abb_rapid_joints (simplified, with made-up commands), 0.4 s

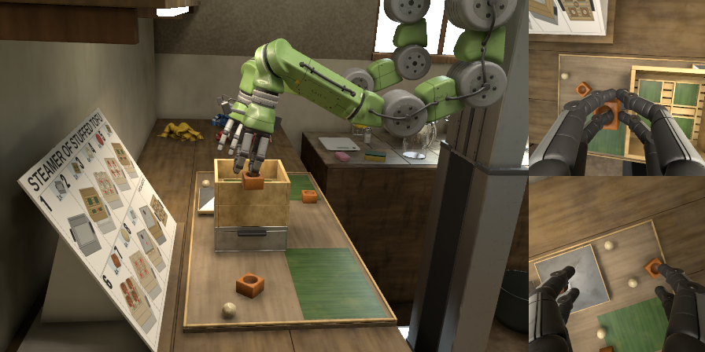R joints 8 -12 64 50 146 102 -113, 574 -279 944, 28 -9 -95, -30 -96 0, 118, tips 18 -67 146, 18 67 147, -18 67 147, -18 -67 146. L joints -6 -8 60 65 125 129 -131, 563 180 1019, 25 11 -96, 5 -99 -11, 0, tips 19 5 147, 18 -8 147, -18 -10 147, -18 9 147. Torso joints 812. Base. Camera 643 1201 1369, -11 -93 -34, -99 11 4
T_ROB_R: MoveAbsJ [8.0,-12.2,63.8,50.3,145.6,102.1,-112.7], v10, fine, tool0;
T_ROB_R: g_MoveTo 118.0;
T_ROB_R: Set_thumb [18.4,-67.2,146.5];
T_ROB_R: Set_index [18.4,66.8,146.8];
T_ROB_R: Set_middle [-18.4,66.6,146.7];
T_ROB_R: Set_ring [-18.4,-67.0,146.4];
T_ROB_L: MoveAbsJ [-6.2,-7.8,59.7,64.9,125.4,128.9,-130.9], v10, fine, tool0;
T_ROB_L: g_MoveTo 0.0;
T_ROB_L: Set_thumb [18.5,4.9,146.5];
T_ROB_L: Set_index [18.4,-7.9,146.7];
T_ROB_L: Set_middle [-18.4,-10.2,147.0];
T_ROB_L: Set_ring [-18.4,8.8,146.7];
Set_torso [811.8];
Set_base [0.0,0.0,0.0];

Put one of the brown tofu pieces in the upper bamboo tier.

T_ROB_R: MoveAbsJ [8.0,-12.2,63.8,50.2,145.6,102.0,-112.7], v10, fine, tool0;
T_ROB_R: g_MoveTo 118.2;
T_ROB_R: Set_thumb [18.4,-66.6,146.1];
T_ROB_R: Set_index [18.4,67.1,146.7];
T_ROB_R: Set_middle [-18.4,66.7,146.4];
T_ROB_R: Set_ring [-18.4,-67.3,146.3];
T_ROB_L: MoveAbsJ [-16.9,-13.5,63.4,68.4,120.0,134.2,-126.9], v300, fine, tool0;
T_ROB_L: Set_thumb [18.5,2.3,145.3];
T_ROB_L: Set_index [18.4,-4.2,145.2];
T_ROB_L: Set_middle [-18.4,-5.7,145.2];
T_ROB_L: Set_ring [-18.4,4.0,144.9];
